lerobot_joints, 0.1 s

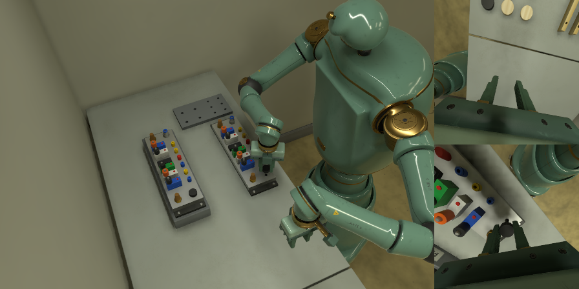R joints 66 6 -74 104 112 -137 -107, 382 31 871, 0 0 -100, -92 40 0, 27. L joints 78 73 -61 116 132 -125 2, 424 367 982, 0 0 -100, 99 11 0, 36. Torso joints 291. Camera 722 759 1920, -15 -64 -75, -96 28 -5
{"right_j1.pos": 66.4, "right_j2.pos": 6.2, "right_j3.pos": -73.6, "right_j4.pos": 103.5, "right_j5.pos": 111.6, "right_j6.pos": -137.2, "right_j7.pos": -106.7, "right_grip.pos": 24, "left_j1.pos": 78.0, "left_j2.pos": 72.8, "left_j3.pos": -61.2, "left_j4.pos": 115.9, "left_j5.pos": 131.8, "left_j6.pos": -124.9, "left_j7.pos": 1.7, "left_grip.pos": 33, "t1.pos": 290.8}

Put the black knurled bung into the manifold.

{"right_j1.pos": 65.0, "right_j2.pos": 6.3, "right_j3.pos": -73.6, "right_j4.pos": 103.3, "right_j5.pos": 109.6, "right_j6.pos": -136.9, "right_j7.pos": -107.6, "right_grip.pos": 0, "left_j1.pos": 78.0, "left_j2.pos": 72.8, "left_j3.pos": -61.2, "left_j4.pos": 115.9, "left_j5.pos": 131.8, "left_j6.pos": -124.8, "left_j7.pos": 1.6, "left_grip.pos": 33, "t1.pos": 290.8}
